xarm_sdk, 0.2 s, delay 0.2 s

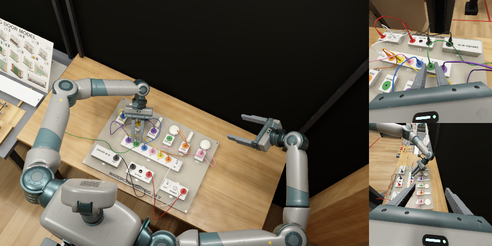R 630 -309 386, 14 80 -59, 98 -17 0, 100. L 510 90 57, -67 -27 -69, -38 93 0, 26. Base. Camera -93 -246 1751, 42 9 -90, 42 -90 11
right.set_servo_cartesian([630.1, -309.3, 386.4, -180.0, -54.0, 79.9])
right.set_gripper_position(664)
left.set_servo_cartesian([509.6, 90.2, 56.7, -179.9, -46.2, -158.0])
left.set_gripper_position(175)
base.move(0.0, 0.0, 0.0)

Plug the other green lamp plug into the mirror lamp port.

right.set_servo_cartesian([630.2, -309.3, 386.2, -180.0, -54.0, 79.9])
left.set_servo_cartesian([537.7, 111.6, 101.0, -179.9, -42.8, -155.5])
